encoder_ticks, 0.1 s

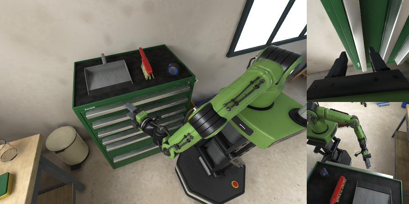R joints -16 99 -19 69 67 -1 -10, 532 -222 927, 41 -91 -6, -1 7 -100, 56. Torso joints 317. Camera 558 273 1477, -21 -66 -72, -94 34 -4
1867,3170,1834,2835,2812,2038,1935,56,317

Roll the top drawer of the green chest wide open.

1910,3214,1789,2738,2775,2040,1895,56,317
